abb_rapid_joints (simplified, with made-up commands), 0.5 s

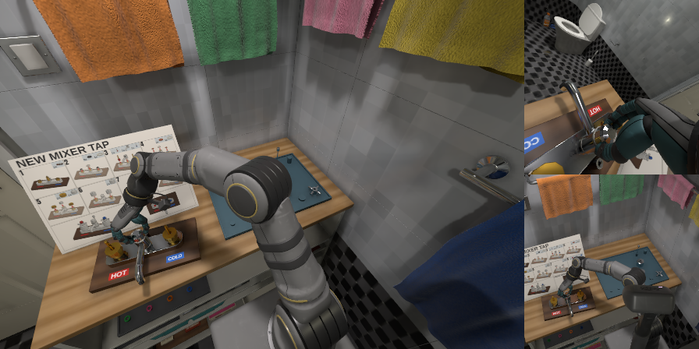R joints -4 31 30 85 24 58 -83, 435 297 104, 0 0 -100, -18 98 0, 27, tips 12 18 104, 21 57 106, 5 58 105. Torso joints 466. Base. Camera 14 123 623, 65 -32 -69, -45 -90 0
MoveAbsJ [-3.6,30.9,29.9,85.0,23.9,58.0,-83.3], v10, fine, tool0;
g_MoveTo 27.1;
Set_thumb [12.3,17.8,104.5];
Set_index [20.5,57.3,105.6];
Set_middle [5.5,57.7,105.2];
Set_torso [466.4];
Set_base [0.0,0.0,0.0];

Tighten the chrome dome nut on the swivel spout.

MoveAbsJ [-27.6,11.7,8.8,108.4,2.4,23.3,-6.6], v200, fine, tool0;
g_MoveTo 9.4;
Set_thumb [15.3,41.8,97.5];
Set_index [18.1,45.4,101.5];
Set_middle [4.5,48.8,101.2];
Set_base [0.0,0.1,0.0];
